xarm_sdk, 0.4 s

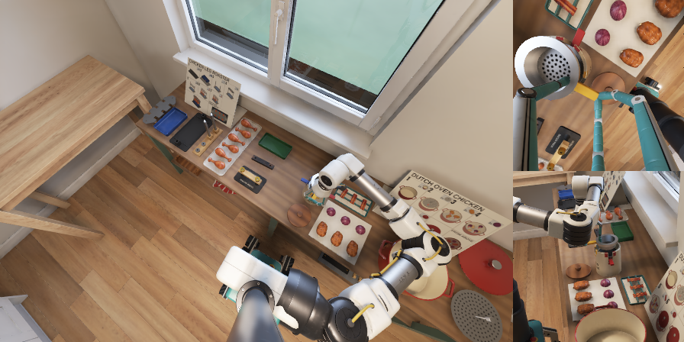R 435 -68 179, 0 0 -100, -100 6 0, 38, tips 0 -65 202, 4 3 199, -5 2 199. Camera 39 22 1143, 37 21 -90, 48 -88 0
arm.set_servo_cartesian([434.7, -67.5, 178.9, -180.0, 0.0, -93.3])
arm.set_gripper_position(183)
arm.move_thumb(0.0, -65.1, 202.0)
arm.move_index(4.0, 2.6, 198.7)
arm.move_middle(-5.3, 2.5, 198.7)

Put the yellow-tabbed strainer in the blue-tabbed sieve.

arm.set_servo_cartesian([435.5, -68.0, 130.4, -180.3, -0.2, -92.9])
arm.set_gripper_position(166)
arm.move_thumb(0.0, -43.9, 202.2)
arm.move_index(-6.5, -11.9, 192.1)
arm.move_middle(6.0, -11.3, 192.1)
